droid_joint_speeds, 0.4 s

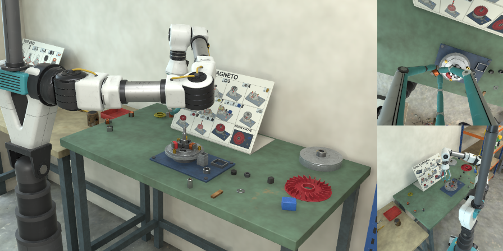R joints 96 68 -76 104 -82 106 -32, 453 -310 174, -5 4 -100, -35 -94 -2, 14, tips 0 -20 199, 2 1 198, -15 9 199. Torso joints 314. Base. Camera -922 -1222 791, 79 49 -38, 53 -85 1

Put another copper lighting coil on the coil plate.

[-0.19, 0.28, 0.01, -0.23, -0.14, -0.11, -0.96, 1.00, 0.000, 0.000, 0.000, 0.000, 0.000, 0.000, 0.000, 0.000, 0.000, 0.000, 0.000, 0.000, 0.000]
